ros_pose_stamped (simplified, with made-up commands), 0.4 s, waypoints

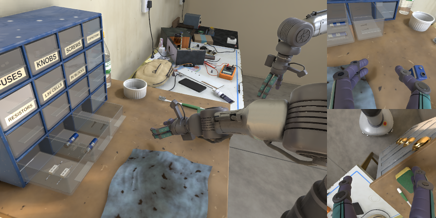R 273 44 150, 0 0 -100, 0 100 0, 83, tips 0 -50 96, 8 49 97, -8 49 97. L 396 359 70, 81 17 -56, 20 -98 0, 39, tips 0 26 96, 8 -25 97, -8 -25 97. Camera 60 675 446, 60 -57 -56, -64 -76 9
right_pose: {position: {x: 0.2725, y: 0.0444, z: 0.1497}, orientation: {x: 0.000, y: 1.000, z: 0.000, w: 0.001}}
right_gripper: {position: 0.0832}
right_thumb: {thumb_x: 0.0000, thumb_y: -0.0498, thumb_z: 0.0961}
right_index: {index_x: 0.0076, index_y: 0.0490, index_z: 0.0969}
right_middle: {middle_x: -0.0076, middle_y: 0.0490, middle_z: 0.0969}
left_pose: {position: {x: 0.3958, y: 0.3592, z: 0.0703}, orientation: {x: -0.878, y: -0.090, z: -0.469, w: 0.046}}
left_gripper: {position: 0.0390}
left_thumb: {thumb_x: 0.0000, thumb_y: 0.0258, thumb_z: 0.0962}
left_index: {index_x: 0.0076, index_y: -0.0245, index_z: 0.0968}
left_middle: {middle_x: -0.0076, middle_y: -0.0245, middle_z: 0.0968}

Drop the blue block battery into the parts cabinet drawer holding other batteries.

right_pose: {position: {x: 0.2724, y: 0.0444, z: 0.1491}, orientation: {x: 0.000, y: 1.000, z: 0.000, w: 0.001}}
left_pose: {position: {x: 0.3930, y: 0.3362, z: 0.0714}, orientation: {x: -0.879, y: -0.094, z: -0.465, w: 0.048}}
left_gripper: {position: 0.0393}
left_thumb: {thumb_x: 0.0000, thumb_y: 0.0258, thumb_z: 0.0964}
left_index: {index_x: 0.0076, index_y: -0.0248, index_z: 0.0968}
left_middle: {middle_x: -0.0076, middle_y: -0.0248, middle_z: 0.0968}
